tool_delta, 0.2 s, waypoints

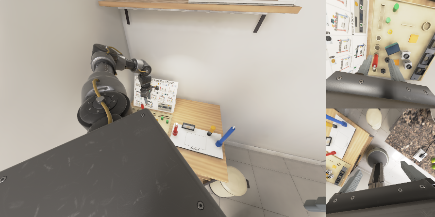R 340 300 -53, 0 100 0, 53 0 -85, 110. L -125 628 643, 0 100 -1, -33 0 -95, 47. Base. Head 58 49. Camera 836, 0 75 66, 100 0 0

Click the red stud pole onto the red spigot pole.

R500500500 L449491510501500494500 B500500500 E499500
